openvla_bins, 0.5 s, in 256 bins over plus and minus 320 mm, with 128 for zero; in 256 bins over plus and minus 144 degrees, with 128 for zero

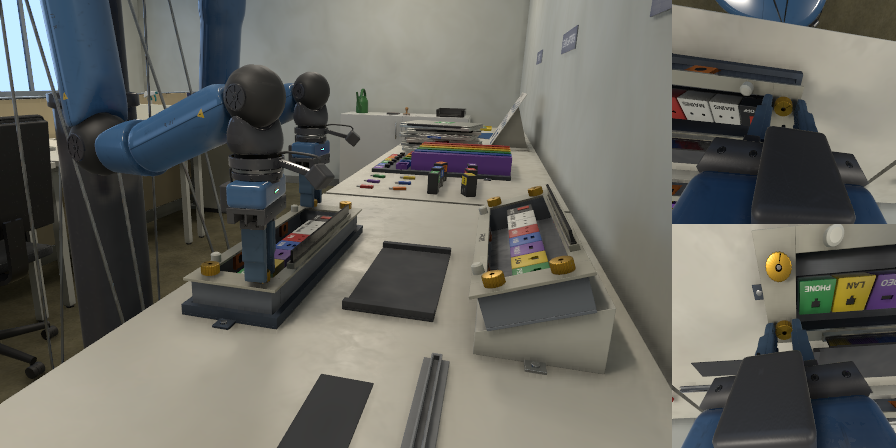R -102 59 687, -1 96 27, 18 -26 95, 24. L -53 -53 1096, -1 96 27, 34 -25 91, 33. Base. Camera 1118, 2 -96 -27

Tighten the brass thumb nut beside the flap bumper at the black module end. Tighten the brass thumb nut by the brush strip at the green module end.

128 128 128 128 134 129 91 128 128 128 128 133 130 91 128 128 128
